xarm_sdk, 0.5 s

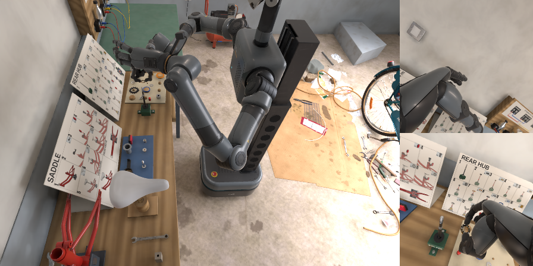R 587 -65 965, -3 27 -96, 99 -9 -6, 9, tips 17 28 108, 25 63 109, 6 44 66, -13 42 59. L 549 169 1320, 39 -91 -16, -92 -38 -8, 96, tips 17 13 122, 29 -106 123, 6 -107 125, -18 -107 121. Base. Camera 404 876 1754, -9 -60 -79, -100 6 7
right.set_servo_cartesian([586.6, -64.9, 965.0, -176.4, -15.6, 84.1])
right.set_gripper_position(79)
right.move_thumb(17.3, 27.9, 107.9)
right.move_index(25.4, 62.6, 109.0)
right.move_middle(5.6, 44.0, 66.0)
right.move_ring(-13.4, 41.6, 58.8)
left.set_servo_cartesian([548.6, 169.0, 1320.5, -152.6, -79.8, -94.6])
left.set_gripper_position(850)
left.move_thumb(16.8, 12.6, 122.0)
left.move_index(29.1, -106.0, 123.5)
left.move_middle(5.6, -106.9, 124.6)
left.move_ring(-18.0, -107.0, 121.0)
base.move(0.0, 0.0, 0.0)

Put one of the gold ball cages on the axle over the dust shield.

right.set_servo_cartesian([584.2, -21.5, 989.5, -176.2, -17.3, 84.5])
right.set_gripper_position(0)
right.move_thumb(18.1, 31.3, 106.8)
right.move_index(25.4, 58.6, 107.7)
right.move_middle(5.6, 45.0, 64.9)
right.move_ring(-13.4, 41.7, 57.7)
left.set_servo_cartesian([548.5, 168.9, 1320.5, -152.5, -79.8, -94.8])
